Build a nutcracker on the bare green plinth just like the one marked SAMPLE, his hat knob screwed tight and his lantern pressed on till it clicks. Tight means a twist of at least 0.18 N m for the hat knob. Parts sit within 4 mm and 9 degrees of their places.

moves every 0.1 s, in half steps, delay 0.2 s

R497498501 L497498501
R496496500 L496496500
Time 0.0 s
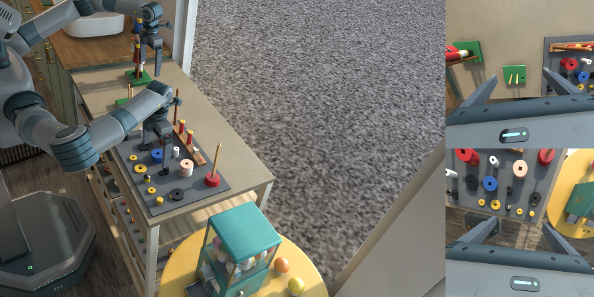C542 R472737494500600500559500419128e428669421 L448731628500600500560500420128e369676658

R496488500e503490504 L496488500e504494497
R496478500e503478504 L496478500e504482497
R497466501e503466504 L497466501e504470497
R497456501e504458504 L497458501e504462497
R498446499e503452504 L497448501e504456496
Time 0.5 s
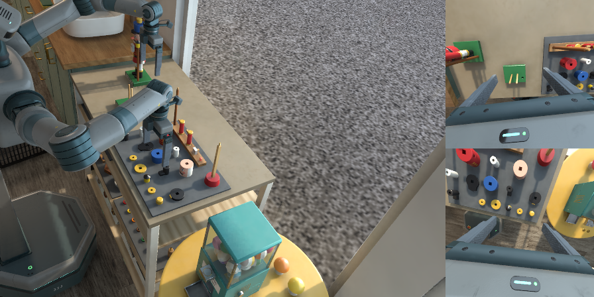C542 R472736494500600500559500419128e427668421 L448729628500600500560500420128e369675658

R496438498e500446504 L496440500e505450494
R496442500e501448503 L496442500e504452496
R496444500e503448504 L496444498e504452496
R497448501e504448504 L497448501e504452496
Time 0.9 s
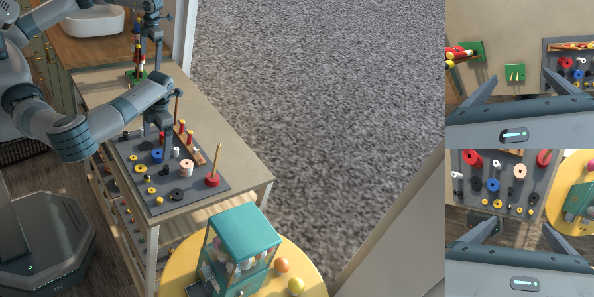C542 R472728494500600500559500420128e427660421 L448722628500600500560500420128e369666658

R497448501e504448504 L497448501e504452496
R497448501e503448504 L497448501e504452497
R496450500e504450502 L496450500e505454498
R496448500e504448502 L496450500e505454498
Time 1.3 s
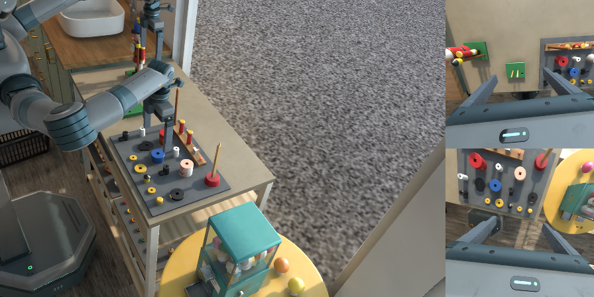C542 R472718494500600500559500420128e427650422 L448711628500600500560500420128e369657657

R496446500e504448504 L496448500e504452497
R497444501e503448504 L497446501e504450496
R497448501e504450504 L497448501e504452496
R497448501e503448504 L496448500e504454496
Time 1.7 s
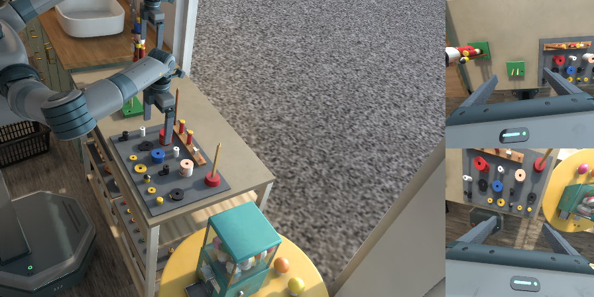C542 R472708494500600500559500419128e427641421 L448701628500600500560500420128e369648658

R496450500e503450504 L496450500e504456497
R496452500e503452504 L496452500e505456498
R496450500e505452503 L496452500e505456498
R497446501e504448504 L496448500e504452496
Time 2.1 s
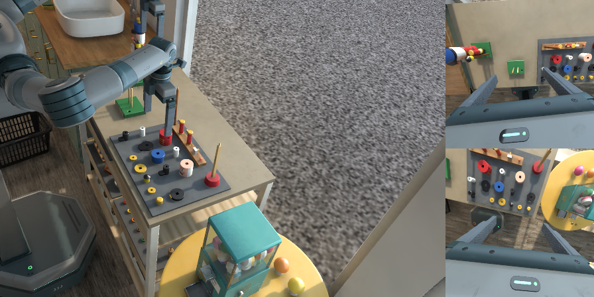C542 R472699494500600500559500420128e427632422 L448692628500600500560500420128e369638657

R497446501e503448504 L497446501e504452496
R496450500e503450504 L497450501e504454496
R496450500e503452504 L496452500e506456496
R496452500e504452504 L496452500e505456498
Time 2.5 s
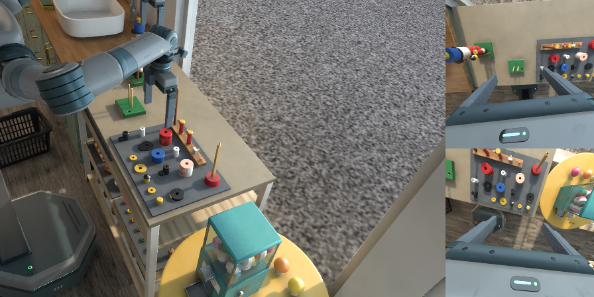C542 R473690494500600500559500420128e427623422 L448683628500600500560500420128e368629658

R496450500e504450504 L496450500e505454498
R496450500e505450503 L496450500e505454498
R496454500e505452503 L496454500e505454498
R497462501e505456503 L496462500e504460500
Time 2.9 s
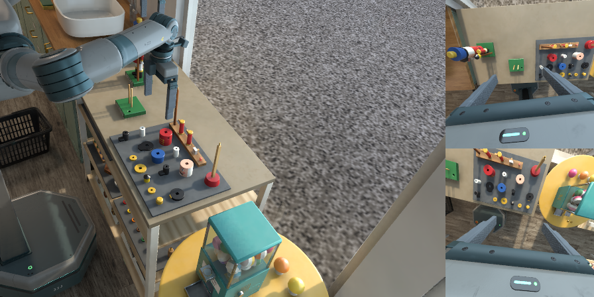C542 R472681494500600500559500419128e427614422 L448674628500600500560500420128e369621658

R497472501e505468503 L497472501e505472498
L497484501
R496492500
hold
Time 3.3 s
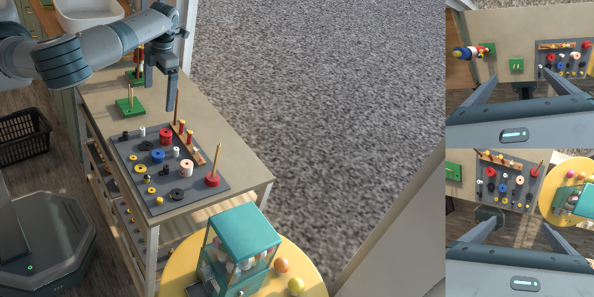C542 R472674494500600500559500419128e428606421 L448667628500600500560500420128e369613658

hold
hold
hold
B500499500
B499495498
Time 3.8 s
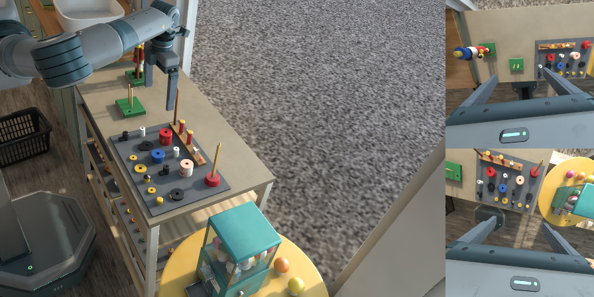C542 R473674494500600500559500419128e428606421 L448667628500600500560500420128e369612658

B499488495
B498481492
B497474490
B496467487
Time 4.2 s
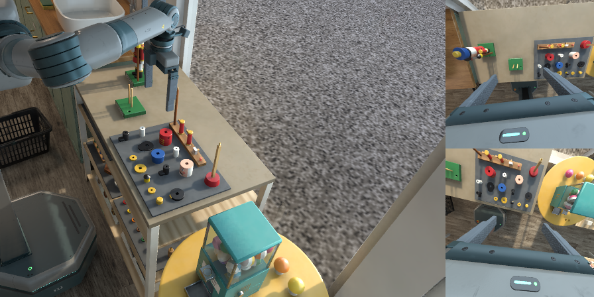C542 R473673492500600500559500419128e428606418 L449667626500600500559500419128e371612655

B495460484
B495455482
R497498496 B494451481
B493447479
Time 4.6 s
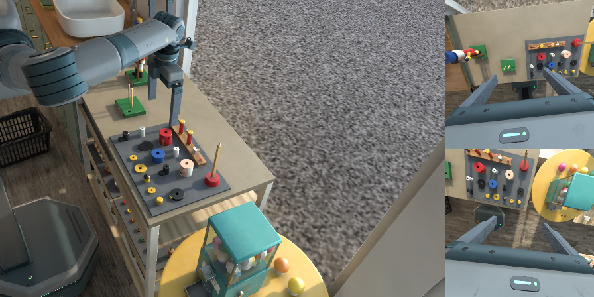C542 R478674476500600500556500417128e430606402 L458667611500600500556500417128e383612641

B493444477
B493442476
B492440476
L495498502 B492439476
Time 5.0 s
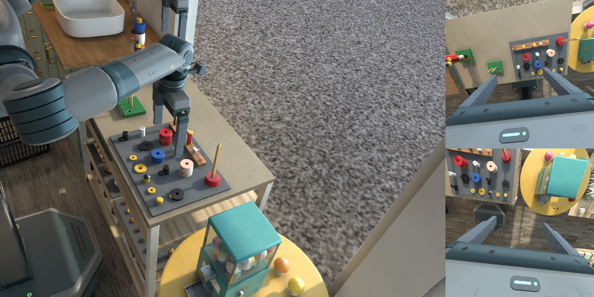C542 R486674442500600500550500413128e433606374 L476667578500600500550500414128e400612616

B492440476
B493441476
B493443477
B493447478
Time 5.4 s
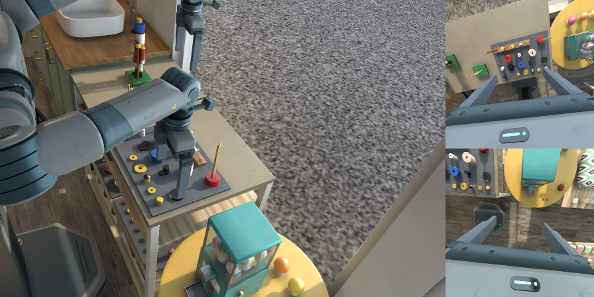C542 R491674406500600500544501410128e433606343 L491667542500600500544500410128e419612586

B494451480
B495456482
B496461485
B496467487
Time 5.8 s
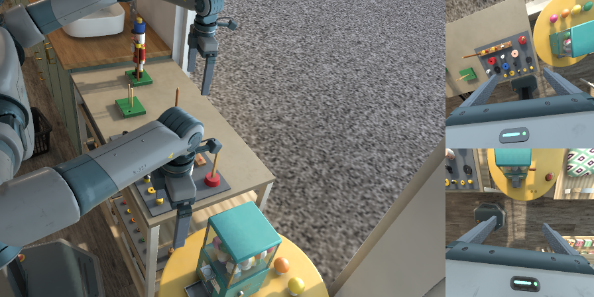C542 R494674373500600501537501407128e432606315 L503667509500600500538500407128e434612559

B497474489
B498481492
B499488495
hold
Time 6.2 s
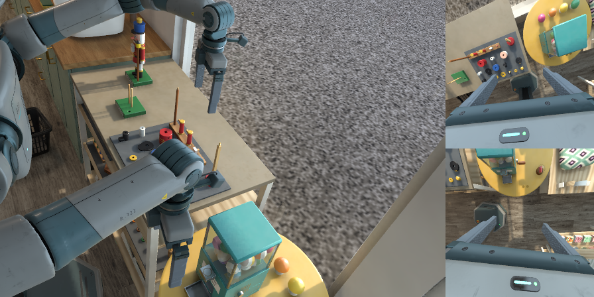C542 R494674353500600501534501406128e430605297 L509667489500600500534500406128e442612541

hold
hold
hold
hold
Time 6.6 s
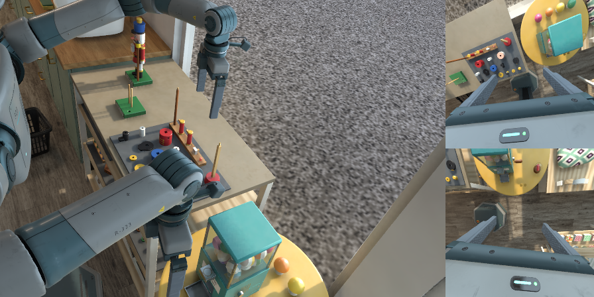C542 R494674349500600500533501406128e430605294 L510667485500600500533500406128e444612537

hold
L496498498
L496500500497498501500
L492504498493496501500
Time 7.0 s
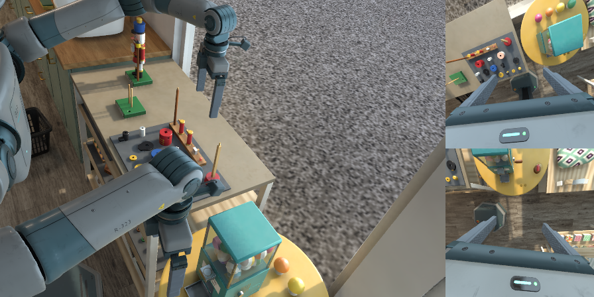C542 R494674349500600500533500406128e430606293 L510667485500600500533500406128e444612537

L491508491487494500500
L488510479481492502500e500514513
L487512469474488503500e497514519
L484512461468486506500e495516524
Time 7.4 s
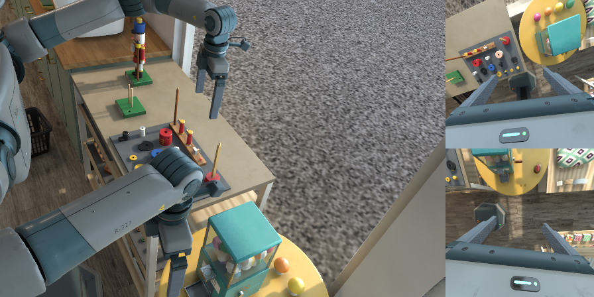C542 R494674350500600500533500406128e430606293 L510668484499600496535497406128e444614538

L482512455462482508500e493524532
L480508450457476510500e493528537
L478500446454472513500e488532543
L477492444447468516500e486534547
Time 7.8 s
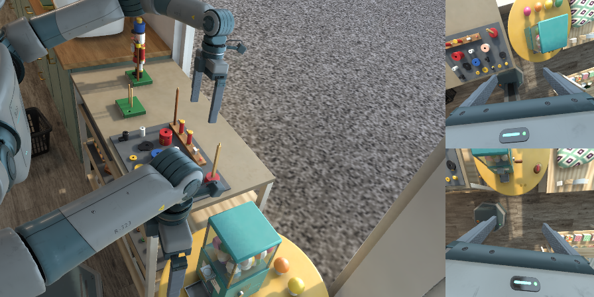C542 R494674349500600500533500406128e430606293 L508670477497598478543481412128e442616543

L476482441442464522500e481538551
L479470443437458527500e479544555
L485456450435452532500e474550561
L491444460434448539500e472552560
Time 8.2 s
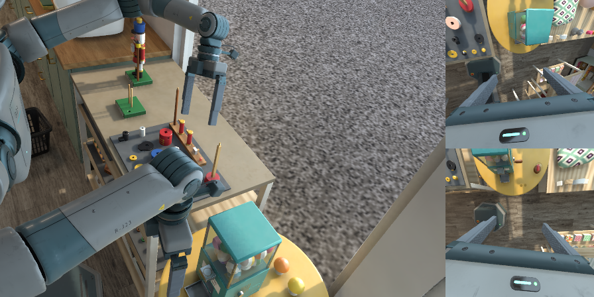C542 R494674350500600500533500406128e430606293 L504670466496586448562462431128e439621552

L500434473430446546500e467554562
L510428489427442553500e462556564
L521426511426438559500e456560565
L533428532427436566500e450558564
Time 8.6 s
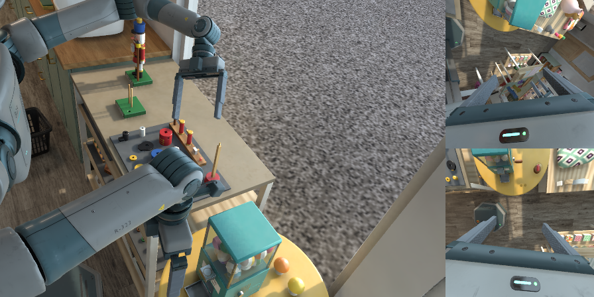C542 R494674350500600500533500406128e430606293 L503661458501558418587459472128e433629563

L544436555426436573500e446562563
L552450580423436578500e440558562
L558472603423434582500
L561500624425434588500
